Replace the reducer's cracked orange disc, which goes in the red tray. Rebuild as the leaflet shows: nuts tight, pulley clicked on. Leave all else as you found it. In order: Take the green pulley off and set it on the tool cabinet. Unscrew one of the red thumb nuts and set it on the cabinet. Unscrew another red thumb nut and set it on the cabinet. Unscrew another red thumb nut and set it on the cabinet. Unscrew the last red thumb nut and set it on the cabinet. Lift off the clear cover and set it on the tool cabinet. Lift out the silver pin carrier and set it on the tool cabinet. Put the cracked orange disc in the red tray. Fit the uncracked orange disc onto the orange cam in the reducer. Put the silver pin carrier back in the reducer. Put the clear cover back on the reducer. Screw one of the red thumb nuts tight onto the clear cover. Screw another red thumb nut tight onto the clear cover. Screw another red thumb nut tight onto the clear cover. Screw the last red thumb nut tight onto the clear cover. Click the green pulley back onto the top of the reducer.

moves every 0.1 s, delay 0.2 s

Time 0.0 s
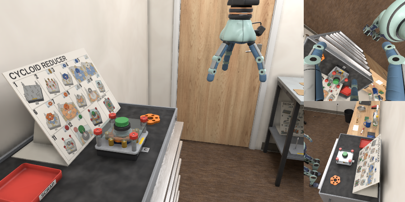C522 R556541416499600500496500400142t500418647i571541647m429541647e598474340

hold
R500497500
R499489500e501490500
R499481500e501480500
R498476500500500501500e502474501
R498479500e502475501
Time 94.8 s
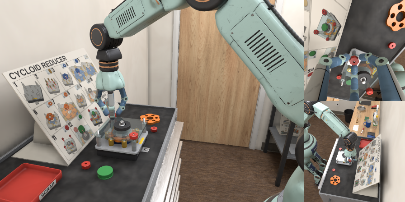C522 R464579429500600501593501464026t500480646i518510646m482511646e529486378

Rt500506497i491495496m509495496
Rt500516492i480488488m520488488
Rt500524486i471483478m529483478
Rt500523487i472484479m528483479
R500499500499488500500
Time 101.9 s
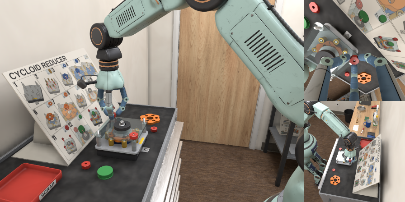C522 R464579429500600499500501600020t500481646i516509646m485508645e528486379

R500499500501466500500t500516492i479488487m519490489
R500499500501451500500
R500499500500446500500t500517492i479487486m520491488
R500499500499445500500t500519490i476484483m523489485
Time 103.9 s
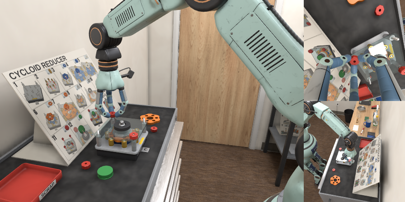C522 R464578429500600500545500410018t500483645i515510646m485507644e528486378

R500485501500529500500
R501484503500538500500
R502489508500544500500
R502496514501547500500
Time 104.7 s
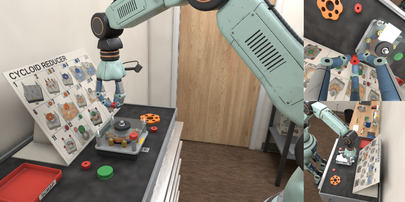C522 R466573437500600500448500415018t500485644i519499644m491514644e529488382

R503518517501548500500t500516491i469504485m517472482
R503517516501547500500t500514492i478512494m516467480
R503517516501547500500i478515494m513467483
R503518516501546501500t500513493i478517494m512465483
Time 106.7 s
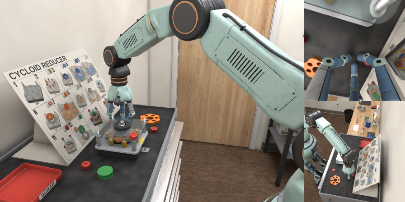C522 R469595452500600500413500549028t500477647i519511647m481511646e525500394

R508465474500537500500
R509468469500544500500
R509473468499547500500
R509479468499547500500
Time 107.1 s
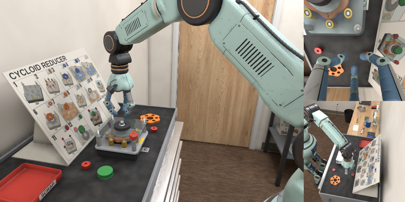C522 R471582444499600501440499580034t500475647i522512647m478512647e531488385

R509483468499547499500
R509485468499548499500
R509488468500547500500
R509491468500547500500
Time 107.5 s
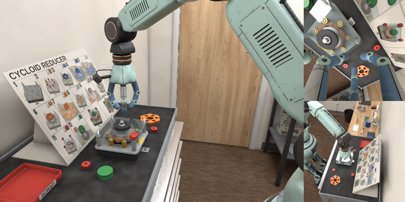C522 R475573430499600500506500600034t500475647i522512647m478512647e537479374

R509494467499548500500
R510498467499547499500
R509500468500547499500
R509501468500547500500
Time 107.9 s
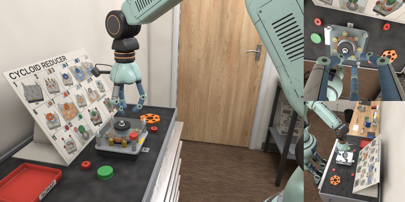C522 R479570414499600500576500565034t500475647i522512647m478512647e543472366

R509503469499546500500
R508504470499544500500
R506509476500536500500
R504518483500525500500
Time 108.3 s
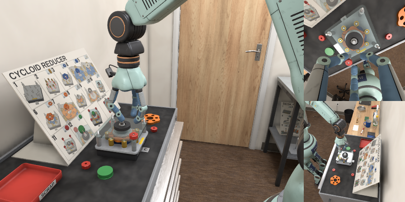C522 R483571402499600500599501511034t500475647i522512647m478512647e548468359

R503521491499513500500
R501517497499506500500
R500510500500501500500
hold
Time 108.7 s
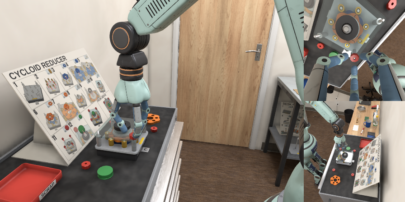C522 R484578396499600500598501478034t500475647i522512647m478512647e547469358

hold
hold
Rt500505500i495497500m504498500
hold
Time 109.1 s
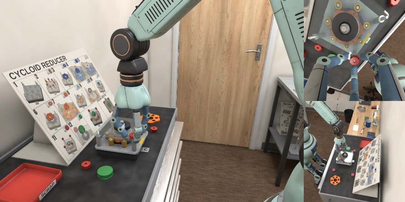C522 R484580396499600500598501478034t500475647i522512647m478512647e547469358

Rt500505500i495497500m504498500
Rt500505500i496498500m504498500
Rt500505498i493496497m506496497
Rt500512494i483491491m515491492
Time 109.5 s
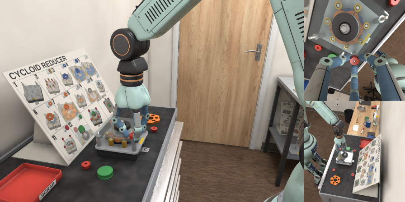C522 R484580396499600500598501478024t500480647i517510647m482510647e547469358

Ri485491491m513493493
Rt500512495i484491491m513493493
R500499500500488500500t500515493i480488488m517491490
R500499500500467500500t500516492i479487486m519490489
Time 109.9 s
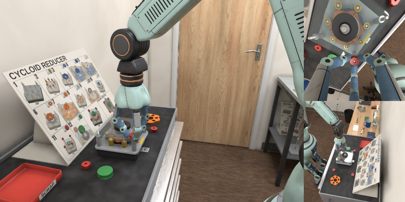C522 R484580396499600500598501478020t500482646i515509646m485508645e547469358

R500499500500452499500
R500499501500447499500t500517491i479485485m521491487
R500499501500447500500t500519490i476483483m524489485
R500499501499446500500t500521488i474482480m527488482
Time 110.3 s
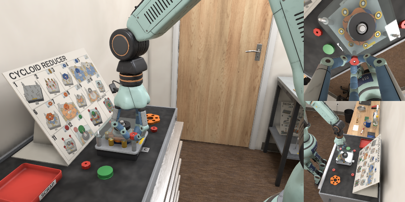C522 R484580396500600500588500548019t500483646i514510646m484507645e546469359

R500499501499446500500t500522487i473481479m528488481
R500499501500446500500
R500499501500446501500
R500499501499446500500m528489481
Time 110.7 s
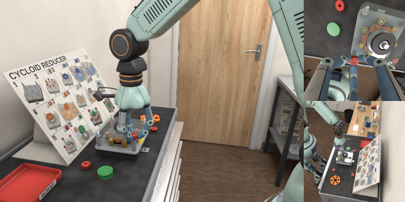C522 R484580396500600500526500597018t500483645i514509646m484507645e546469359

R500498501499446500500
R500498501500447500500
R500499501500446500500
R500499500500445500500i473480478
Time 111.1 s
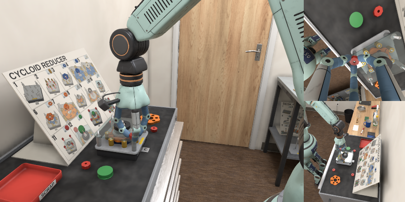C522 R484580396500600500449500586018t500483645i514509646m485507645e547469359

R500498500500446500500
R500498500500446500500
R500498500499447500500m528490481
R500498500499447500500
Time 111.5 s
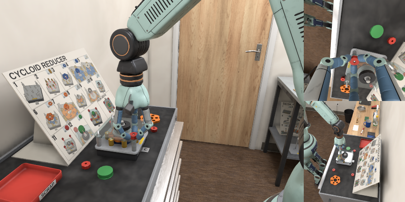C522 R484580396500600500405500531018t500483645i515509646m485507645e547469358

R500498500500446500500
R500498500500446500500
R500498500500446500500
R500498500500446500500
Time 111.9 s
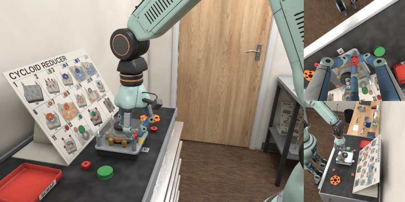C522 R484580396500600500417500445018t500483645i515509646m485508645e547469359

R500498500500447500500
R500498500500447500500
R501498500500445500500
R501498500500446500500
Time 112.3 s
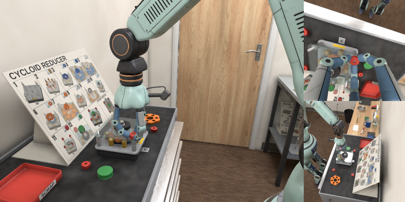C522 R484580396500600500471500404018t500483645i515509646m485508645e546469359

R501498500500446500500
R501498500500447500500
R501498500500459500500i473479477m528490482
R501498501500480500500
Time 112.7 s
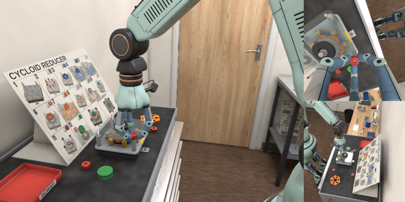C522 R484580396500600500550500413018t500483645i515509646m485508645e547469359

R501498501500494500500
hold
hold
R501498501500502500500t500512495i485489491m515495493
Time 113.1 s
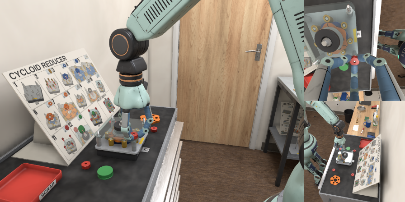C522 R484580396500600500565500424018t500483645i515509646m485508645e547469359

R501498501500505500500t500499500i499500500m501500500
R501499501500513500500t500498500i502501500m498501500
R501499501500524500500t500496500i503502500m497502500
R500499500500537500500t500496499i503502499m497501499
R500500500500547500500t500497500
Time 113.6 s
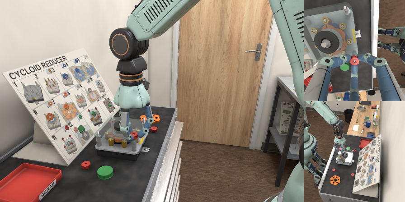C522 R484579396500600500549500413024t500480646i517510646m483510646e547469359

R500500500500551500500t500499500i502501500
R500500500501552500500t500499500i503501500m499501500
R500500500501552500500t500499501m499501501
R500500499500552500500t500498501m498502502
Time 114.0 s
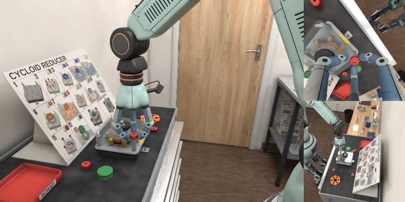C522 R484579396500600500488500401029t500477646i519512646m481510645e547469358

R500500500500552500500i501501501
R500500500500553500500
R500500500500552500500t500499500m499500500
R500500500500551500500
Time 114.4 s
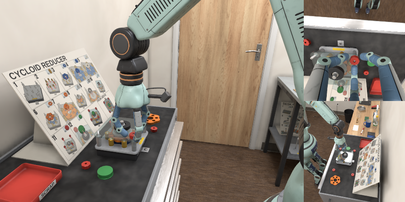C522 R484579396500600500422500438033t500476646i522513646m479512647e547469358

R500500500500552500500
R500500500500552500500
R500500500500552500500
R500500500500552500500
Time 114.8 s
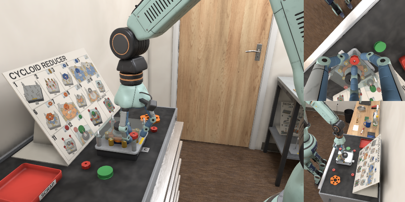C522 R484579396500600500401500510034t500475646i522513647m478512647e547469358

R500500500501553500500
R500500500501552500500
R500500500500551500500
R500500500500552500500
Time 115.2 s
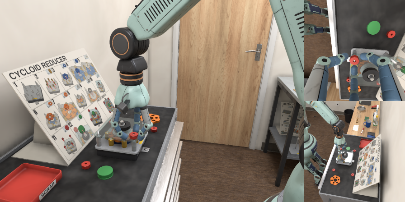C522 R484579396500600500444500583034t500475646i522513647m478512647e547469358

R500500500500552500500
R500500500501552500500
R500500500501552500500
R500500500500552500500
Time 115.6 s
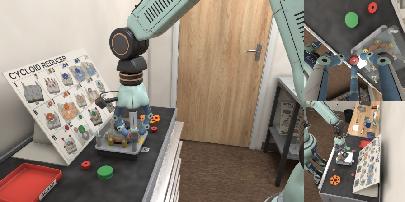C522 R484579396500600500518500598034t500475646i522513647m478512647e547469359

R500500500500552501500
R500500500501552500500
R500500500501551500500
R500500500500552500500
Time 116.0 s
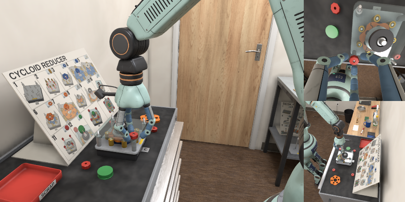C522 R484579396500600500582500557034t500475646i522513647m478512647e547469358

R500500500500552500500
R500500500500548500500
R500500500500531500500
hold
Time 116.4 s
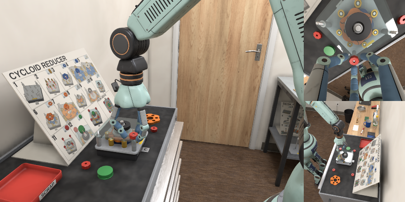C522 R484579396500600500599500485034t500475646i522513647m478512647e547469359

hold
R500500500501500500500
hold
R500500500500500500500
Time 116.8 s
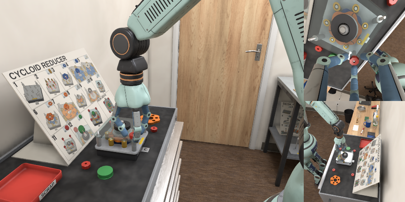C522 R484579396500600500597500476034t500475646i522513647m478512647e547469358

R500500500t500505500i495497500m505498500
hold
Rt500505500i495497500
Ri498499500
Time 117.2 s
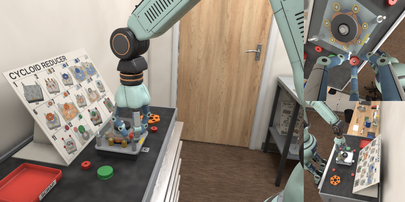C522 R484579396500600500597500476030t500477647i520512647m480512647e547469358

Rt500506498i491495496m508495496
Rt500516493i480488488m520488489
Rt500524487i471483479m529483480
Rt500524486i472484479m529483479
